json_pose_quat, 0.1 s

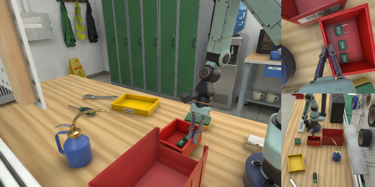R 230 7 64, 2 41 -91, 100 -5 0, 3. Camera 70 444 402, 59 -71 -38, -78 -62 -5
{"arm": {"position": [0.230, 0.007, 0.064], "rotation": [0.143, -0.709, -0.674, -0.151], "gripper": 0.003}}

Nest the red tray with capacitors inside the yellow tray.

{"arm": {"position": [0.239, 0.004, 0.097], "rotation": [0.143, -0.709, -0.674, -0.152], "gripper": 0.000}}
